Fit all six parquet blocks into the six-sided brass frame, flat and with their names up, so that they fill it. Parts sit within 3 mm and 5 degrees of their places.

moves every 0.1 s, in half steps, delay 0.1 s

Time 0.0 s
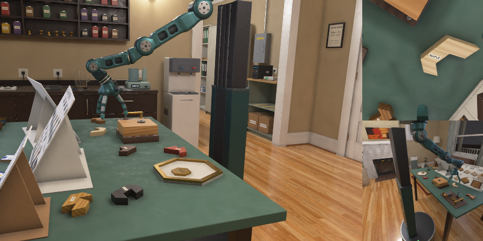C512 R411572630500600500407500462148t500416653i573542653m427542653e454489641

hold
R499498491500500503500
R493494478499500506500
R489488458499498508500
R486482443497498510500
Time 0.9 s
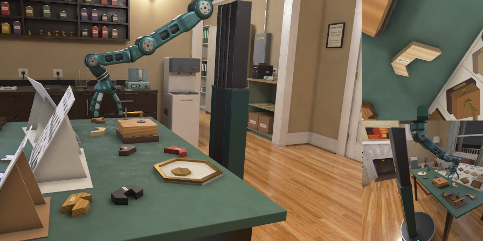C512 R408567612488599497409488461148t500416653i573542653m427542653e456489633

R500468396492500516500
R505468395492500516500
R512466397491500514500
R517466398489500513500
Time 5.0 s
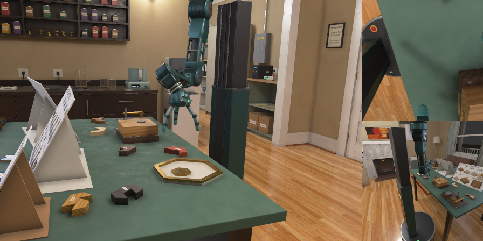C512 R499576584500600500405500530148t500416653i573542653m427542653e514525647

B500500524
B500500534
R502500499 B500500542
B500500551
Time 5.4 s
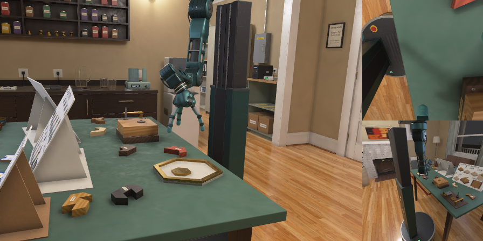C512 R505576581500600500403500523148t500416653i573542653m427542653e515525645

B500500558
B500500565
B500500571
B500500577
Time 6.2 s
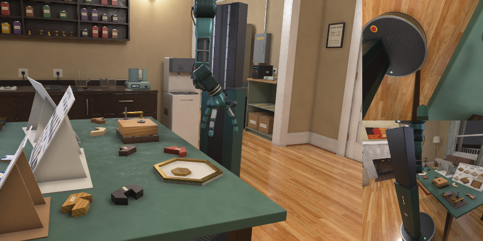C512 R546576575500600500402500480148t500416653i573542653m427542653e528525637

B500500587
B500500585
B500500584
B500500580
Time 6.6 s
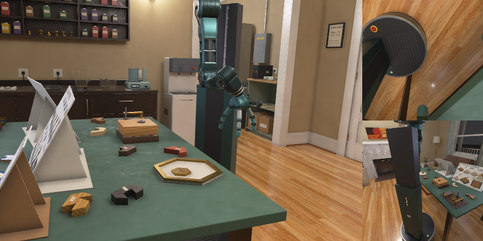C512 R565576578500600500408500460148t500416653i573542653m427542653e534525635

B500500576
B500500570
B500500564
R499500498 B500500557
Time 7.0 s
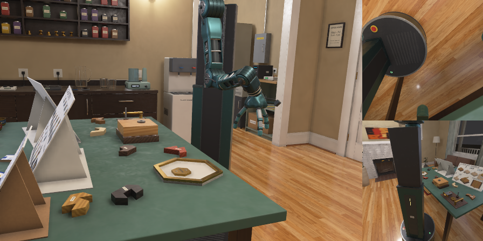C512 R584576585500600500419500442148t500416653i573542653m427542653e541525634

B500500549
B500500541
B500500531
R497500500 B500500522
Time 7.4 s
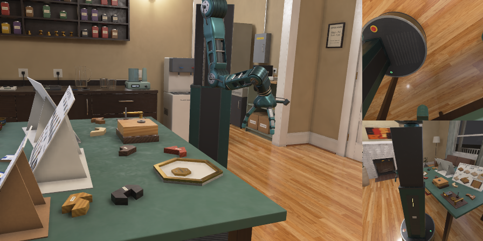C512 R595576592500600500428500430148t500416653i573542653m427542653e547525635

B500500513
B502500507
B511500510
B524500522
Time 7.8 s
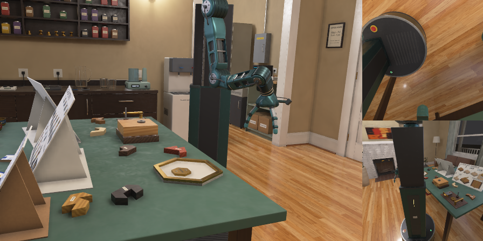C512 R597576593500600500430500429148t500416653i573542653m427542653e548525635

B537501536
B548502548
R501502492 B558503557
B564503561
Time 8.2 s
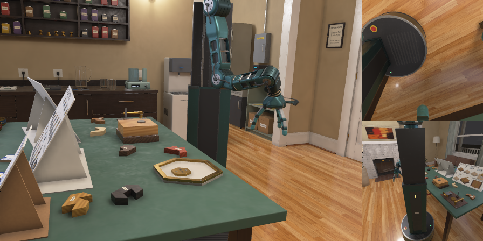C512 R604576584500600500438500421148t500416653i573542653m427542653e550525622

R503500500 B567504564
B566504565
B563504562
B557503554
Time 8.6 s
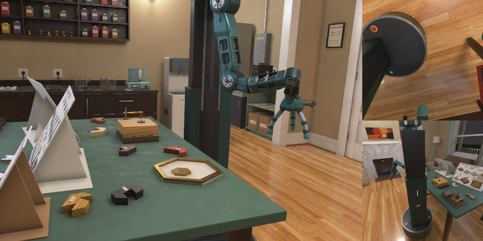C512 R619576570500600500454500411148t500416653i573542653m427542653e558525598

B549502545
B537501535
R498498504 B524501523
B510501510
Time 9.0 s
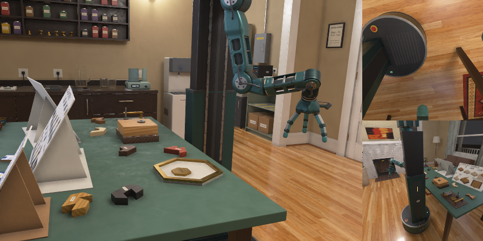C512 R630576561500600501465501406148t500416653i573542653m427542653e567525581

R496498505 B504500497
B504500486
B509500476
B514500466
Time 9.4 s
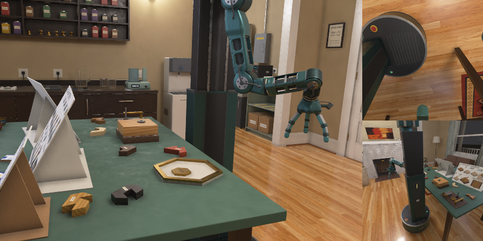C512 R630575559500600500464500407148t500416653i573542653m427542653e569525578

R501502492 B518500456
R501500494500502500500 B522499447
R499500498 B525499440
B528499434
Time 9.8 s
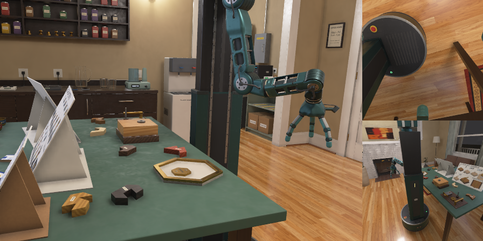C512 R625576537500600500449500414148t500416653i573542653m427542653e566525566

R497500500 B530498427
B532498420
B534498417
B536497414
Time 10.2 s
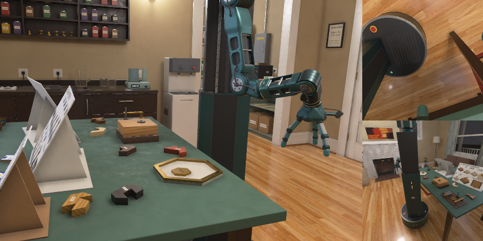C512 R611576511500600500432500426148t500416653i573542653m427542653e560525550

B536497411
B536497411
B536497414
B536497416
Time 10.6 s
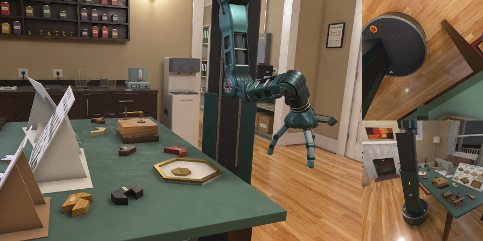C512 R592576486500600500418500443148t500416653i573542653m427542653e553525538

B534497419
B532497424
B530498429
B527498436
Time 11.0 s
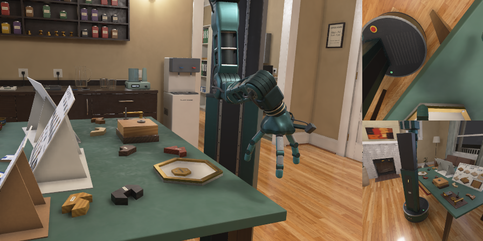C512 R567576466500600500407500463148t500416653i573542653m427542653e540525525

B524498443
B521498451
B517499461
B513499471
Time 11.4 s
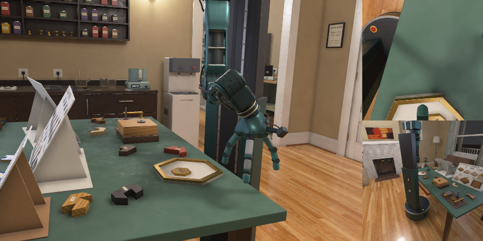C512 R547576456500600500402500478148t500416653i573542653m427542653e529525518

B509499480
B504499489
R504498502500498500500
hold
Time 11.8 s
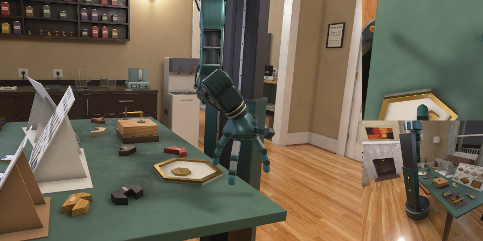C512 R541576453500600500401500483148t500416653i573542653m427542653e525525516

R503500500
hold
hold
hold
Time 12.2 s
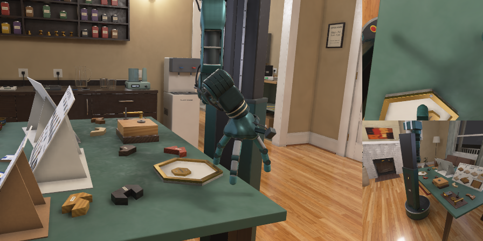C512 R541576453500600500402500482148t500416653i573542653m427542653e525525516

hold
hold
R491500491497498502500 B500500500
R480500480491494504500
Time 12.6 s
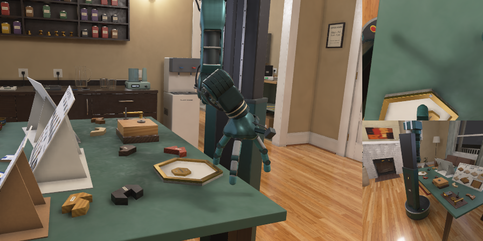C512 R541576453500600500402500482148t500416653i573542653m427542653e525525516

R469500468488490507500
R460500462484488509500
R450496452481484511500
R440494445479482515500
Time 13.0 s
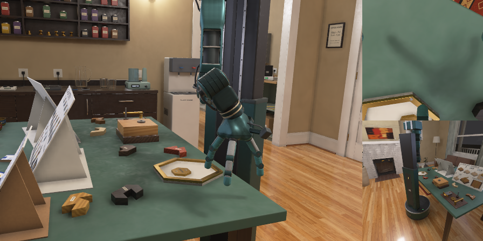C512 R534576446495599490403493475148t500416653i573542653m427542653e524525513

R428490439477478519500
R418488436474474522500
R414484437475470523500
R414482439479468525500
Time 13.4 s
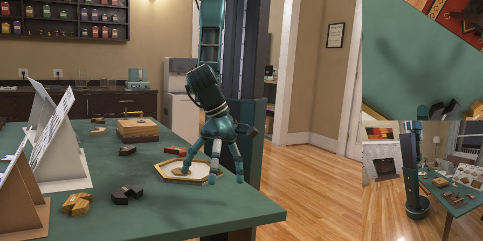C512 R517573431485594470412473460148t500416653i573542653m427542653e521523506

R410478445480464527500
R408474449483462527500
R406470452487458529500
R404470456489454533500
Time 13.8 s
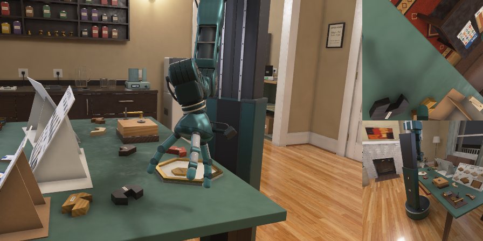C512 R500569421479587455429455446148t500416653i573542653m427542653e518521501

R401468463494448532500
R400466472499442533500
R403466482506436535500
R408470493512434533500
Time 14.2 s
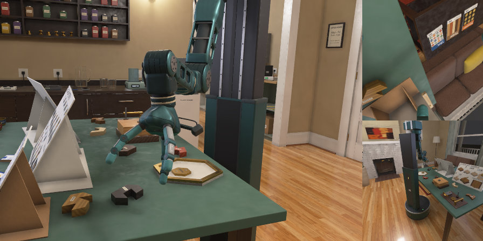C512 R480562414480580444466440427148t500416653i573542653m427542653e511517494

R416470504520432530500
R423472514526432528500
R430476526532434524500
R437476536537436520500
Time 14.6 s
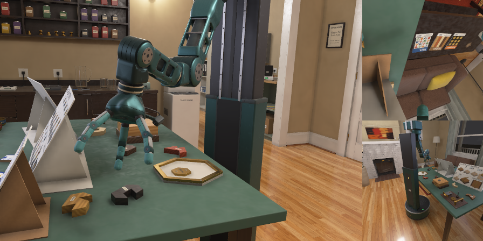C512 R461556416491586450523453415148t500416653i573542653m427542653e501510487

R441474545542436516500
R446474552545438514500
R451472555546446509500
R459472555544454505500
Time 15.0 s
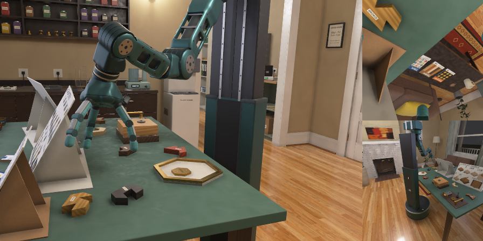C512 R450551427498597476561482423148t500416653i573542653m427542653e495505482

R467474549537464503500
R475478541528472502500
R483484527520482500500
R490490517513490501500
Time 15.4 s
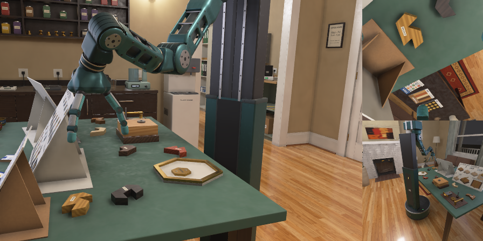C512 R444546436500600497577498436148t500416653i573542653m427542653e492502481

R496496508507496500500
R500500503503498500500
hold
R502500499
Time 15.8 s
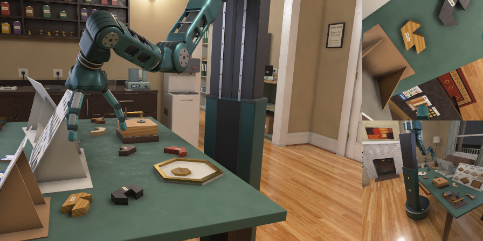C512 R443546437500600500578500437148t500416653i573542653m427542653e492501480

hold
hold
R500504500
R500514500e500514500
R500528500e500530500
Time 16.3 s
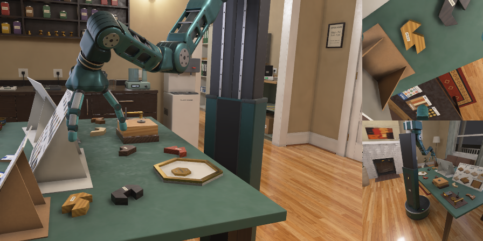C512 R443546437500600500578500437148t500416653i573542653m427542653e492501480

R500542500e500542500
R500550500e501544502
R500552500e501544502
R500548500e500544500
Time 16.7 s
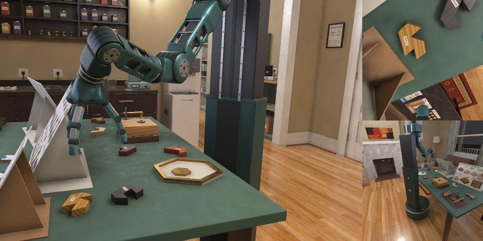C512 R443555437500600500578500437148t500416653i573542653m427542653e492509480

R500544500e500544500
R500544500e500544500
R500542500e500544500
R500544500e500544500
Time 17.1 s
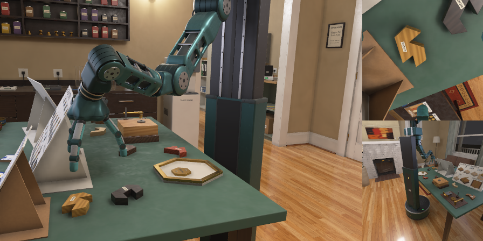C512 R443564437500600500578500437148t500416653i573542653m427542653e492518481

R500542500e500544500
R500544500e500544500
R500542500e500544500
R500534500e499542498
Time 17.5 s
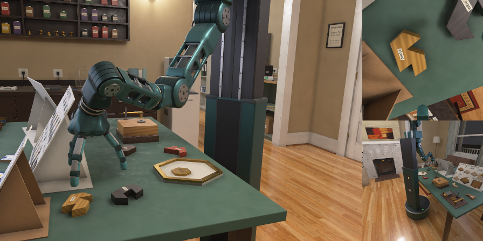C512 R443575437500600500578500437148t500416653i573542653m427542653e492529481

R500520500e499532498
hold
hold
hold
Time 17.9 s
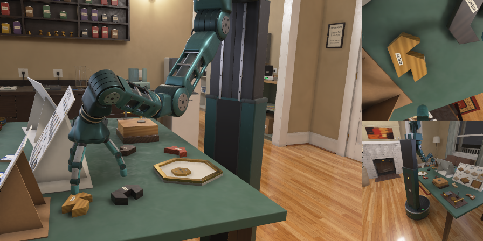C512 R443577437500600500578500437148t500416653i573542653m427542653e492533480

hold
hold
Rt500503500i512507494m502499500
Ri514508492m506497501
Rt500504500i514508492m506497502
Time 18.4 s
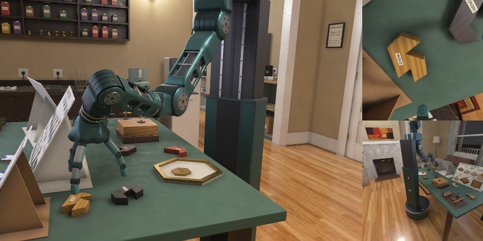C512 R443577437500600500578500437148t500417653i576544651m428542653e492533480

Rt500503500i511506492m506496501
Ri509505492m506497501
Ri507504493
Ri507504493m505497500
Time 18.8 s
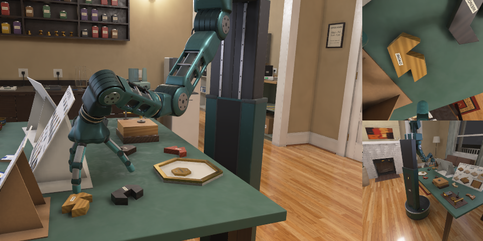C512 R443577437500600500578500437148t500421653i591553641m436537654e492533480

hold
Rm504497500
Rm504497500
Rm504498499
Rm504498499
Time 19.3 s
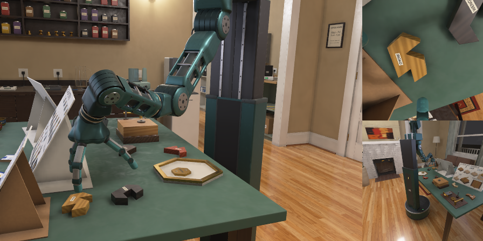C512 R443577437500600500578500437148t500421653i598556635m443533654e492533480

Rm504498499
Rm505497499
hold
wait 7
R500514490t500501500
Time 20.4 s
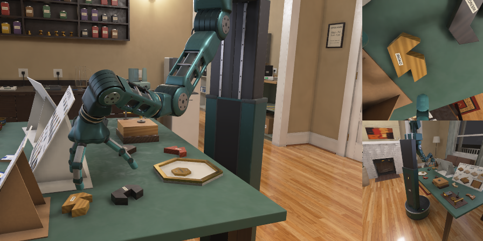C512 R443577437500600500578500437148t500421653i598556635m450529653e492533480

R500528483
R502542479
R501548482
R499546488
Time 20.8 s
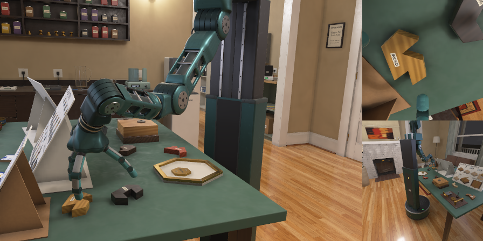C512 R444583434500600500578500437148t500422653i598556635m450529653e492532479

R499538496
R500528500
R500518500
R500508500
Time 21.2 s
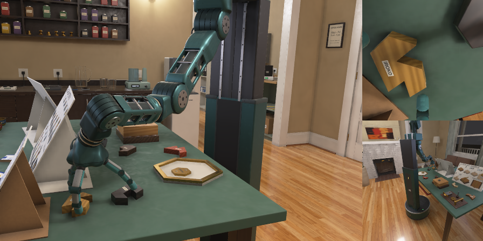C512 R444591433500600500578500437148t500423653i598556635m450529653e492531478

R500502500
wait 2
Rm506496500
hold
Rm506496500
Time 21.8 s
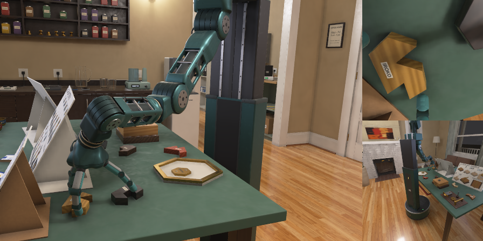C512 R444591433500600500578500437148t500423653i598556635m451528653e492531478

Rm506497500
hold
hold
hold
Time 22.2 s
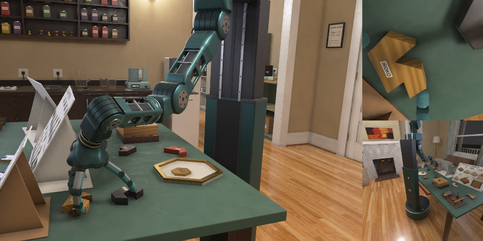C512 R444591433500600500578500437142t500423653i598556635m458524653e492531478

hold
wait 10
R500496500
R500486500e500488500
R500472500e500472500
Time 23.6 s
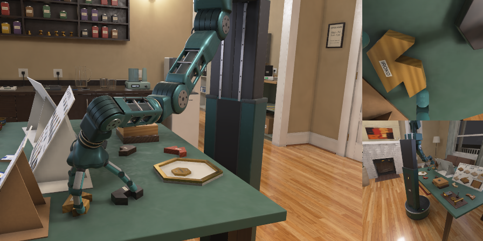C512 R444591433500600500578500437142t500423653i598556635m459523653e492531478

R500458500e500460500
R500448500e500458500
R500450500e500458500
R500456500e500458500
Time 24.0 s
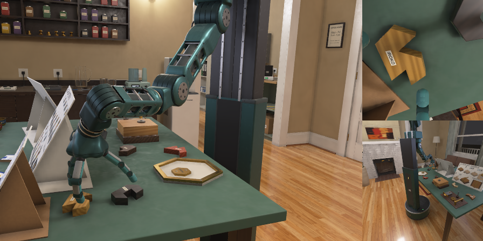C512 R444583433500600500578500437141t500423653i598556635m460523653e492524478

R500458500e500458500
R500458500e500458500
R500458500e500458500
R500460500e500458500
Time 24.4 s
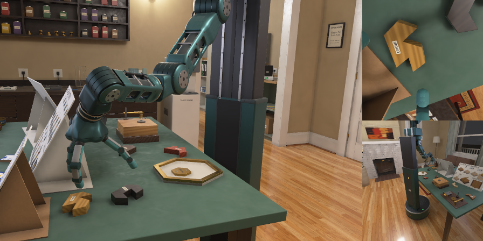C512 R444573433500600500578500437141t500423653i598556635m460523653e492513478

R500458500e500458500
R500460500e500458500
R500460500e500458500
R500464500e500458500
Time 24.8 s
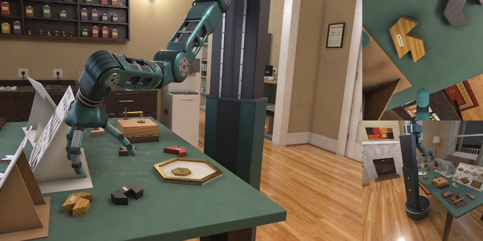C512 R444565433500600500578500437141t500423653i598556635m460523653e492505478

R500472500e500458500
R500484500e500474500
hold
hold
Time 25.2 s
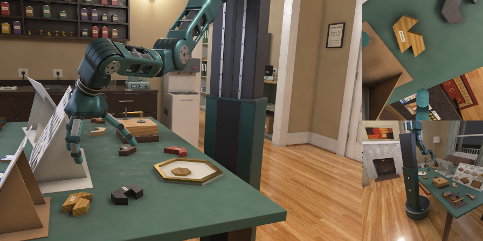C512 R443560433500600500578500437141t500423653i598556635m460523653e492499478

hold
hold
R507500490494504499500
R516498478488508501500
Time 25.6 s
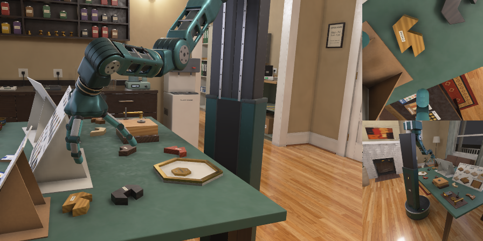C512 R444560433500600500578500437141t500423653i598556635m460523653e492499478

R527498463481514501500
R535496452476518501500
R545494443470524500500
R553490434466528498500
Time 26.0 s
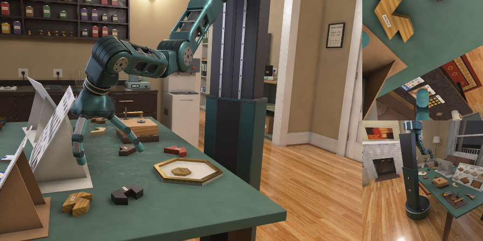C512 R449559424499599486571491430141t500423653i598556635m460523653e495500478

R566486427461534494500
R577482426457540492500
R587480429456544487500
R594480436458546484500
